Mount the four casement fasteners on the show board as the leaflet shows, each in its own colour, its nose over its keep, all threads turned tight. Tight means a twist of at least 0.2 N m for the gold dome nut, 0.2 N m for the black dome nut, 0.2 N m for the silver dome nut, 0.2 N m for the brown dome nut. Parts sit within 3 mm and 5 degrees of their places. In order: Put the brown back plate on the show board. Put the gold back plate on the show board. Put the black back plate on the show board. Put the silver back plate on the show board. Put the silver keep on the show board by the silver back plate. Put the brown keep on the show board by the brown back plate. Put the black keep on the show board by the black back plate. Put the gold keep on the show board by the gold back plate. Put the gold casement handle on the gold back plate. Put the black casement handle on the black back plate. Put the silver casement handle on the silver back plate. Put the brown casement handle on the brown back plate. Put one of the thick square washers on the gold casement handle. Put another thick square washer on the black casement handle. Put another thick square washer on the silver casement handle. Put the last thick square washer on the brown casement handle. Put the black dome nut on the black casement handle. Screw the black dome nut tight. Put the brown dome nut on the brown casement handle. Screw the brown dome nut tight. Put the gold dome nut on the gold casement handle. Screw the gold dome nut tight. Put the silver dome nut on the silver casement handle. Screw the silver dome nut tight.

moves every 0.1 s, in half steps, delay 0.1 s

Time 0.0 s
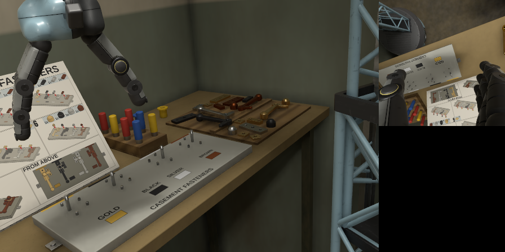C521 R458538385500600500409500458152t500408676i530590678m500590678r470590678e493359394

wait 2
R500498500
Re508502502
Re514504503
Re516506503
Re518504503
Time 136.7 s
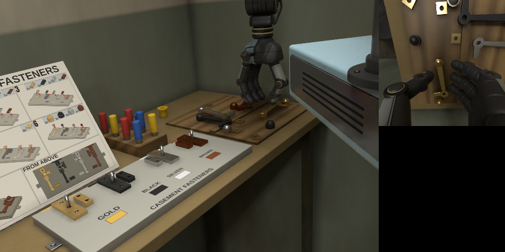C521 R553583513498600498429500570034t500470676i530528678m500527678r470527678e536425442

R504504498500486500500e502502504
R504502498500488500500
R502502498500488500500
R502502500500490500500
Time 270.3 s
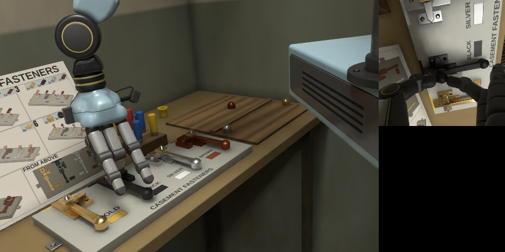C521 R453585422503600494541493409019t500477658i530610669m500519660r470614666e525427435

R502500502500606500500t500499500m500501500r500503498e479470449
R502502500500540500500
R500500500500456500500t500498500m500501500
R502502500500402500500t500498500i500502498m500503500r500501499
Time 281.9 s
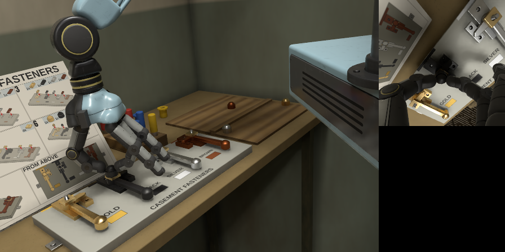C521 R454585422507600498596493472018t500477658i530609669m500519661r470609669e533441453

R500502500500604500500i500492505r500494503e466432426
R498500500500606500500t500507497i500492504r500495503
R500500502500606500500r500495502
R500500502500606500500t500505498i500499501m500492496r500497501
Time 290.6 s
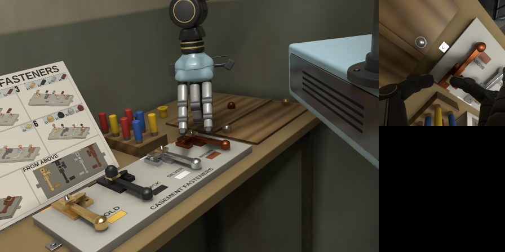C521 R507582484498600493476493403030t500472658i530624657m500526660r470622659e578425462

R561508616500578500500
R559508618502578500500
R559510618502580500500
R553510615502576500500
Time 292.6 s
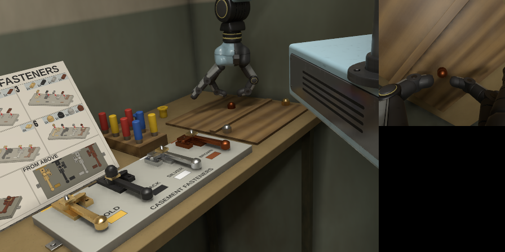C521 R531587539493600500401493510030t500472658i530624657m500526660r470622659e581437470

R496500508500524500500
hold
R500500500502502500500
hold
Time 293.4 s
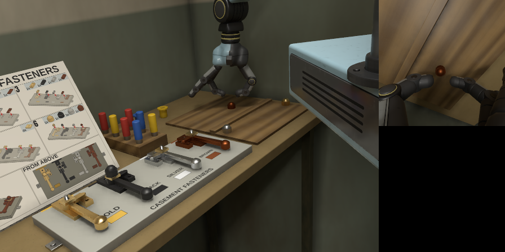C521 R531587540493600501402493521030t500472658i530624657m500526660r470622659e579437470

R500526500
R502536500
R502532500
R500522500
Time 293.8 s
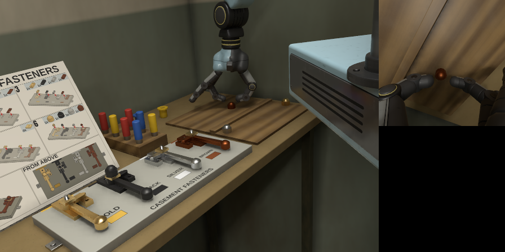C521 R531593540493600501402493521030t500472658i530624657m500526660r470622659e578440472

R500514500
R500508500
hold
hold
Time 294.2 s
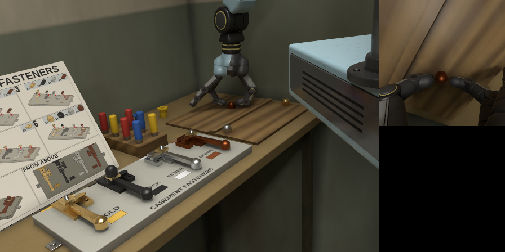C521 R531595540493600501402493521030t500472658i530624657m500526660r470622659e578442472

Rt500504500m500497500r500503497
Rt500505500m500495500
Rm500495500
Rt500503500m500495500r500503497
Rt500503500m500495500
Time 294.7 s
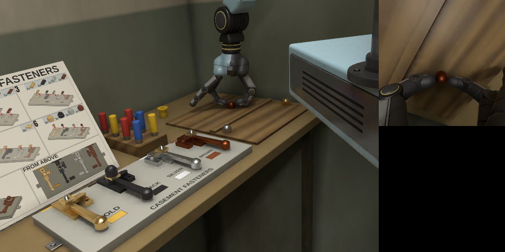C521 R531595540493600501402493521021t500476658i530624657m500521660r470622660e578442472

Rt500498500m500499500
Rt500501498i500498502m500495497r500502498
Ri500495504m500496497r500499500
Rt500503498i500494505m500495498r500499501
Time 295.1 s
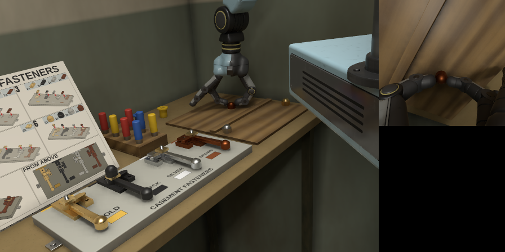C521 R531595540493600501402493521020t500476657i530622659m500519659r470619662e578442472

R500496500i500494505r500499500
R500494500t500504499i500494504m500495498r500500499
R500492500i500493505m500494498r500498501
R502490500t500505498i500493505m500493497r500492505
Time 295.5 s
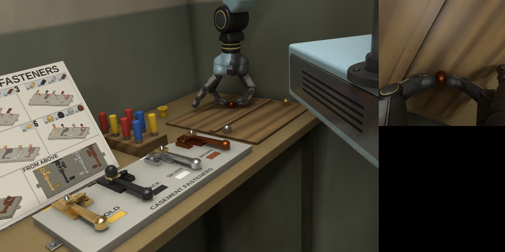C521 R531594540493600501402493521019t500477658i530614665m500519660r470617663e578441472

R502484500i500495504m500492497
R500478500t500506498i500494504m500491496r500492505
R500474500t500507497i500492505m500490495r500494504
R500478500i500492505m500489495r500494504
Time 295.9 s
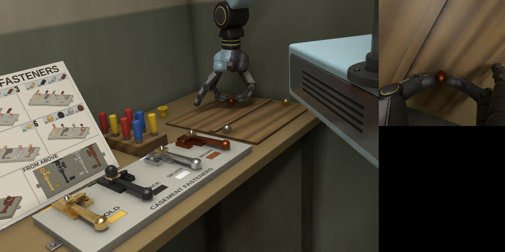C521 R531590540493600501402493521019t500477658i530607670m500519660r470607669e578439471

R500484500t500508496i500492504m500488494r500493504
R500492498i500494503r500492504
Ri500495503r500493504
hold
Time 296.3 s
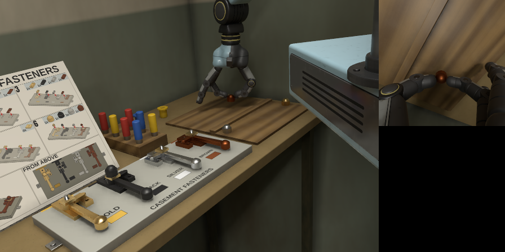C521 R531588540493600501402493521019t500477658i530599675m500519660r470599674e579437470

Ri500496501r500496502
hold
R498488496500504500500
R495468488500510500500
R484454467500518500500
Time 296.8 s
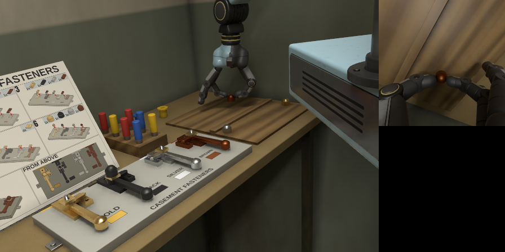C521 R531587540493600501403493523019t500477658i530594676m500519660r470595676e578435469

R470452440500526500500
R455466411500534500500
R445478390500538500500
R441488380498540498500
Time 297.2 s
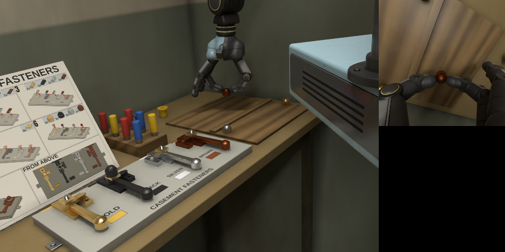C521 R524579526493600503409492542019t500477658i530594676m500519660r470595676e570422458

R439494376498540498500
R439500378498540500500
R441500378500540500500
R445500384500540500500
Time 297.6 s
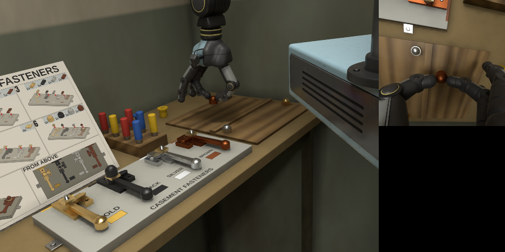C521 R512578501494600505425493566019t500477658i530594676m500519660r470595676e554413444

R447500391498536500500
R452502401498532500500
R459502417498528500500
R466504432498522500500
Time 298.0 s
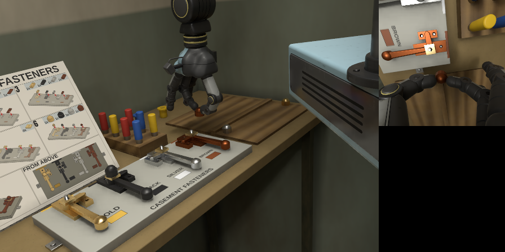C521 R502579480496600506444493583019t500477658i530594676m500519660r470595676e541409430

R475508452500516500500
R488508471500510498500
R495506484
R498502496498502500500
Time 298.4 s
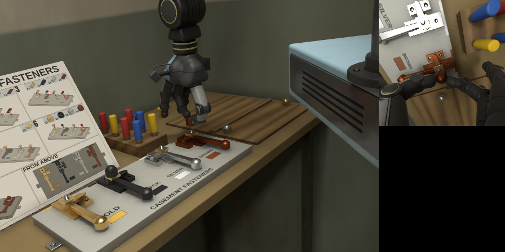C521 R497580471497600506453493588019t500477658i530594676m500519660r470595676e535409425

hold
hold
hold
hold
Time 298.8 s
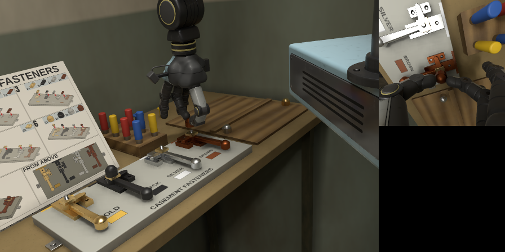C521 R497580471497600506454494588019t500477658i530594676m500519660r470595676e535409425

R502504500
R502508498
R500512498502500500500
R500512500
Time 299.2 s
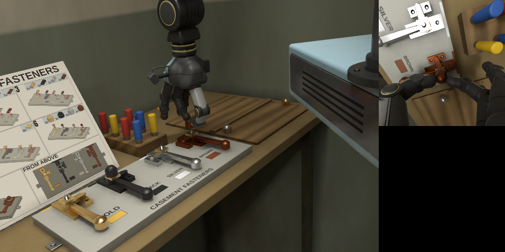C521 R497581471497600506454494588019t500477658i530594676m500519660r470595676e535410426

R500510500
R502510500
R500510500
R500510500
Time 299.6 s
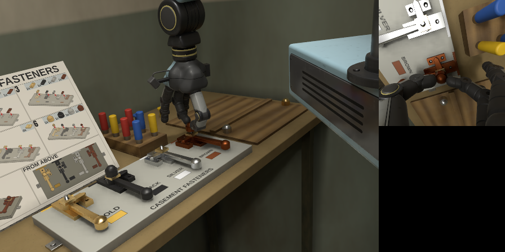C521 R497584471497600506454493588019t500477658i530594676m500519660r470595676e533412427

R500506500
R500498500
hold
hold
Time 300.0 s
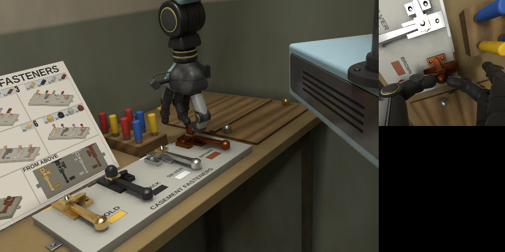C521 R497584471497600506454493588019t500477658i530594676m500519661r470595676e533412427

hold
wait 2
R500500498500546500500
R500502498500592500500
R500502498500616500500
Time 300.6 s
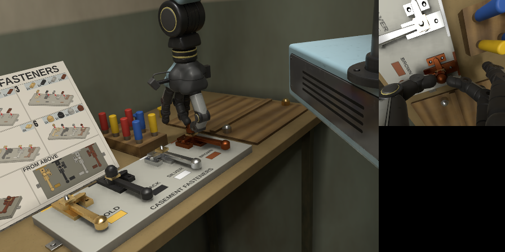C521 R497584471498600507472493596019t500477658i530594676m500519661r470595676e529412422

R500502498500618500500t500507497i500500501m500486493
R500502498500618500500
R500502498502618500500
R500502498502618500500
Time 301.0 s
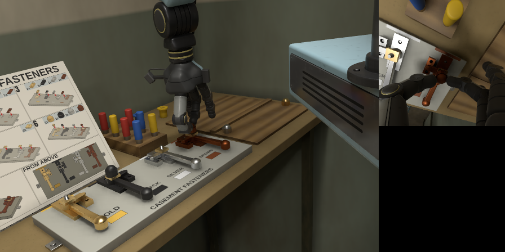C521 R497584471504600505552494585018t500477658i530595676m500519661r470595676e517416412

R500502498500616500500
R500502500500614500500
R500502500500612498500
R500502500500612498500
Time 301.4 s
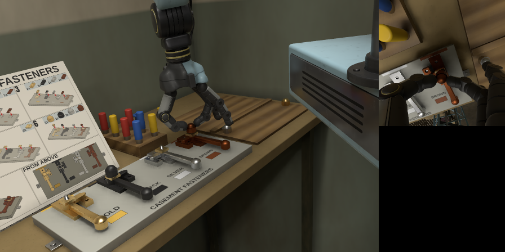C521 R497584470506600501598494519018t500477658i530595677m500519661r470595676e507422403

R500502500500612500500t500506497m500488494
R500502500500610500500t500502499m500495498
R500502500500606500500t500499500m500501500
R500502500500554498500
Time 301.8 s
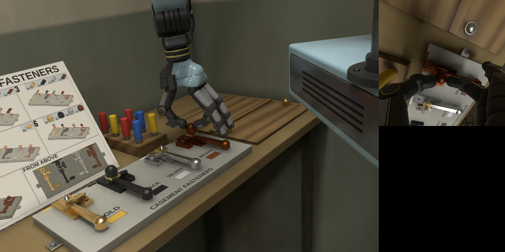C521 R497584470506600496583493444018t500477658i530595677m500519661r470595676e500428398

R502502500500472500500t500498500m500502500
R502500500500412500500
R504500500500392500500t500497500m500503500
R500500498500388500500m500502500e529472520
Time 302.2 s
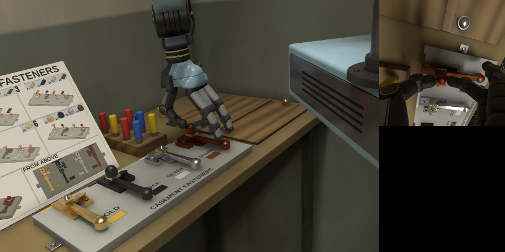C521 R497584470506600497593493464022t500476658i530595677m500521661r470595676e504425400

R500500500500388500500t500499500i500511494m500502500r500511494
R500498500500388500500i500517491r500519489
R502500500500388500500t500501500i500517490r500520488
R502498500500388500500i500516489r500518488
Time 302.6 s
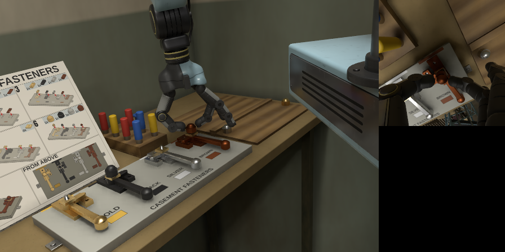C521 R497585470507600503591493541025t500474658i530607670m500523661r470608669e511419407

R502500500500388500500i500513490m500500499
R502498500500386500500i500510492r500507494
R502500498500384500500i500506495
R500498500500384502500t500502500m500498500r500502498
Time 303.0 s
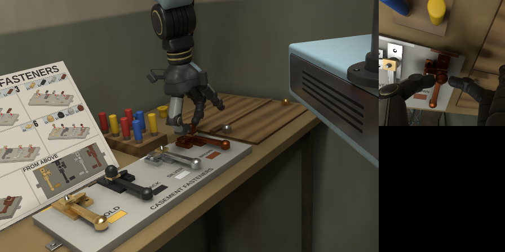C521 R497585471503600507532492594024t500475658i530622659m500523660r470623659e522414416

R502500500498384500500t500505500m500495500
R502498502498406500500i500501499r500501499
R500500500500486502500t500504500m500501500
R500500500500568502500t500500499m500498499
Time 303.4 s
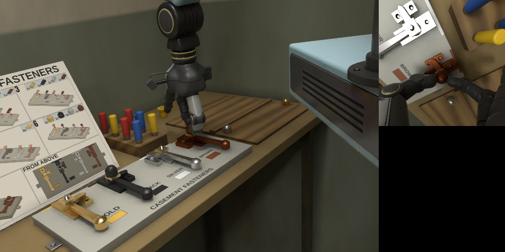C521 R497584471498600507462493592018t500478658i530624657m500520660r470624657e531412424

R498502498500612500500t500502498i500495504m500494497r500495504
R498502500500620500500i500493506r500493506
R500500500500620500500t500503499i500492506m500492497r500492506
R502500500500618500500t500504499i500492506m500492497r500492506
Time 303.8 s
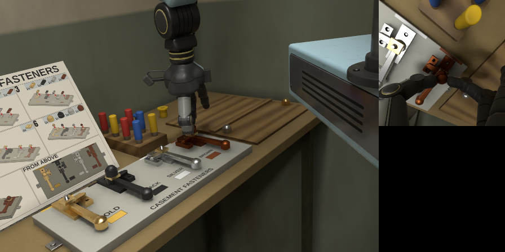C521 R497585471502600507535493593018t500478657i530620661m500520660r470619661e519415414

R500500500500618500500t500505498i500492506m500491496r500492506
R500502500500616500500t500506497i500492505m500490496r500492505
R500502500500614498500t500507497i500492505m500490495r500492505
R500502500500612498500i500492505m500489495r500492505
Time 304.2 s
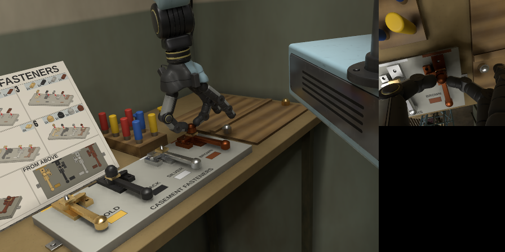C521 R497584470506600502593494536018t500478658i530609668m500519660r470609668e509421404

R500502500500610498500t500508496i500492505m500488494r500493504
R502502500502610500500t500506497i500494503m500490495r500495503
R502502500502610500500t500502499i500501499m500496498r500501499
R502502500500606500500t500499500i500505497m500501500r500505497
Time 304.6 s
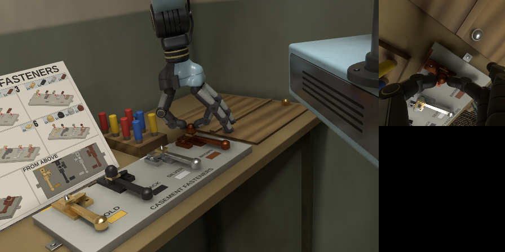C521 R497584470506600497591493459018t500478658i530601673m500519660r470602673e501427398

R502502500500546500500
R502502500500464500500t500499500m500502500
R502500498500408500500t500498500
R502500500500390500500t500498500m500502500e527474520
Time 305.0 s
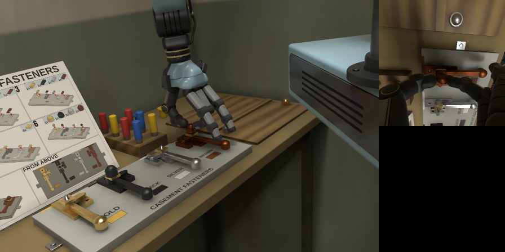C521 R497585470506600496585493448021t500476658i530606670m500521660r470607670e502427399

R500498498500388498500t500498500
R500500498500388498500t500499500
R500498500500388500500i500502499r500501499
R504500502500388500500i500510494r500509494
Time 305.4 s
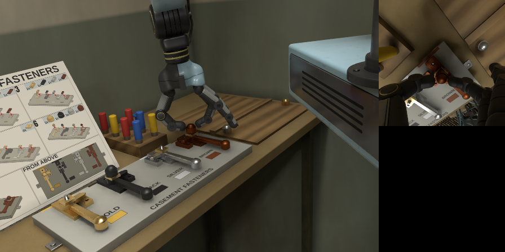C521 R497585470507600502597492525024t500475658i530606670m500522660r470607670e508421404

R502498500500388500500i500513491r500513491
R500500498500388500500t500501500i500513491r500513491
R500498500500386502500i500509493r500508494
R502500500498384500500r500505496
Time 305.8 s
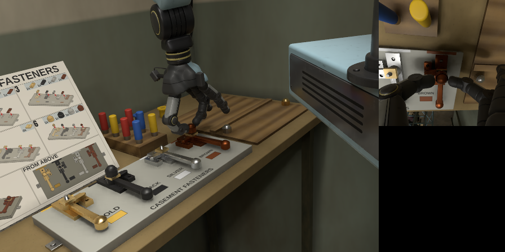C521 R497585470504600507549492587024t500475658i530620661m500522660r470620660e519415413

R502498502500384500500t500502500i500503497m500497500r500503497
R502500500500384500500t500505500m500495500
R500498500498412502500m500495500
R500500500498494502500t500501500m500501500
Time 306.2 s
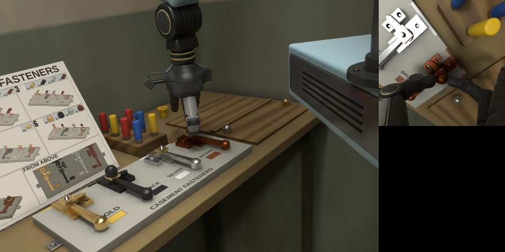C521 R497585471498600508470492595019t500478658i530622660m500520660r470624657e531412424

R500502500500574500500t500500499i500503498m500496498r500499501
R498502498500614500500t500502498i500500499m500494497r500496503
R498502498500620500500i500498502m500494498r500495504
R502500500500620500500i500494505m500494497r500495504
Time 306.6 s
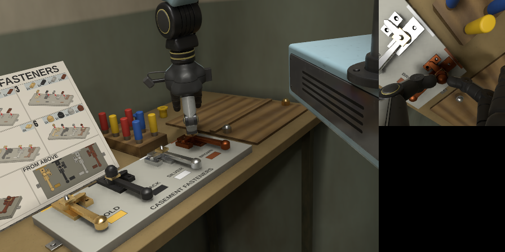C521 R497585471501600507516493598018t500478657i530621660m500520660r470622659e522414416

R502500498500620500500t500503499i500492506m500493497r500496504
R500502498500616500500t500504498i500495504r500495504
R500502500500614500500t500505498m500492496r500493505
R500502500500612498500i500502498m500491496r500492506
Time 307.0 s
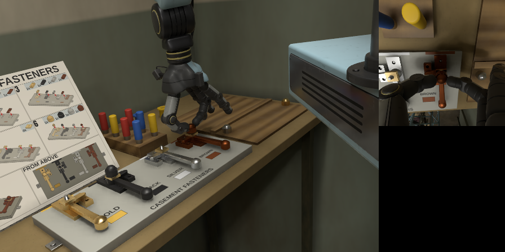C521 R497585470505600503584494554019t500477658i530611668m500520660r470616664e511420406

R500502500500612498500t500506498i500501499m500490496r500492505
R502500500500610500500t500506497i500499500m500489495r500492505
R502502500502610500500t500505498m500491496
R500502500500608498500t500502499i500502498m500497499r500501500
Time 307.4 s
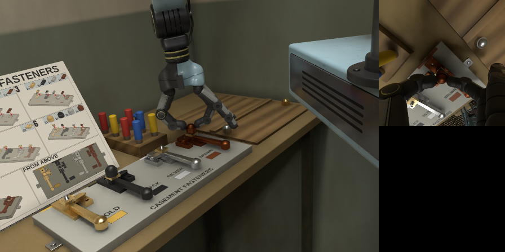C521 R497585470506600498597493478018t500477658i530607671m500519660r470606670e503426399

R500502500500606498500t500500499m500501500r500505497
R500502500500576500500t500499500
R502500500500536500500m500502500
R502500500t500498500i500506496
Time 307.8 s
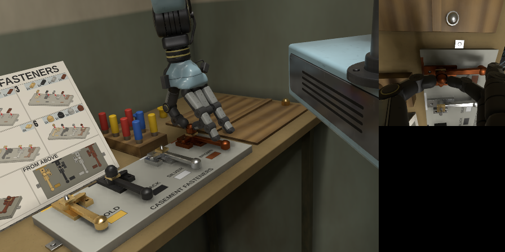C521 R497585470505600495566493425020t500477657i530605672m500520660r470610668e498430396

Rm500502500
Rt500498500
Rt500499500i500507495r500503498
R500500500500488500500i500512492r500508494
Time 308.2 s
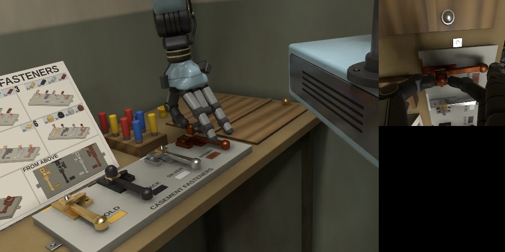C521 R497585470505600494565493424024t500475657i530607671m500522660r470611667e498430396

R500500500500450500500i500509494r500510492e508490504
R500498500500414500500i500512490r500509493
R500498498500394500500t500500501i500509492r500506495
R502500500500390500500i500507494r500504497
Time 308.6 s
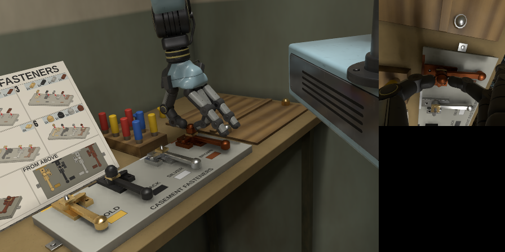C521 R497585470507600497590493457024t500475657i530619662m500522660r470621659e502427399

R502500500500388500500
R502500500500388500500
R500498498500388500500
R502498498500390500500
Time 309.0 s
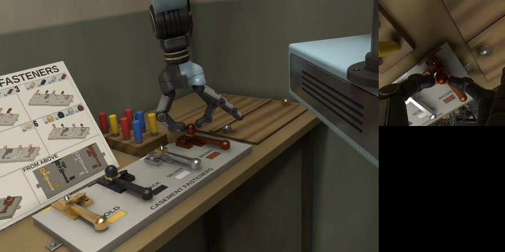C521 R497585470507600502594492534024t500475658i530624657m500522660r470624657e510420405

R500500500500388502500
R500500500500386502500
R502500500500384500500
R502498500500384500500t500501500m500499500
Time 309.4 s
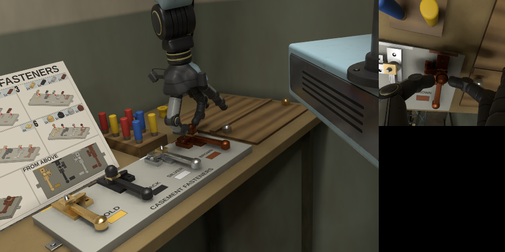C521 R497585470503600507540493592024t500475658i530624657m500522660r470624657e521415415

R502498500498384500500t500505500m500495500
R502500502498388500500
R500500500500452500500t500505500m500500499
R500502498500540502500t500501499m500497499
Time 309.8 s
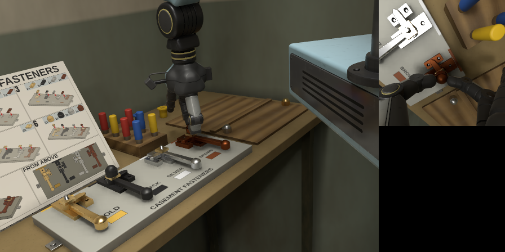C521 R497585471498600507463493592019t500477659i530624657m500520661r470624657e531412424

R498502498500600502500t500502498i500496503m500495498r500496504
R500502500500618500500i500494505m500493497r500493506
R500502500500620500500t500502498i500492506m500493497r500493506
R500502498500620500500t500503498i500492506m500493497r500495504
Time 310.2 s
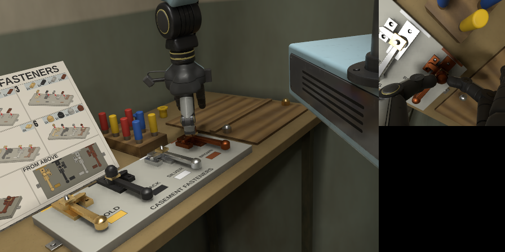C521 R497585471502600507526493596019t500477658i530620661m500520660r470620661e520415415

R500500498500618500500t500504498i500492506m500492497r500494504
R500500500500616500500i500492505m500491496r500494504
R500502500500614500500t500505498i500492505m500490496r500493505
R500502500500612500500t500506497i500492505r500492505e447538455
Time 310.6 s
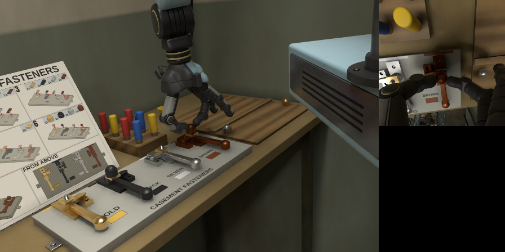C521 R497585470506600503589493546019t500477658i530610668m500520660r470612667e510420405

R500502500500612498500i500493504m500489495r500492505
R500502500500612498500t500507497i500493504m500488495r500494504
R500502500500610500500t500504498i500498501m500493497r500499501
R500502500500608500500t500501500i500503498m500499500r500503498
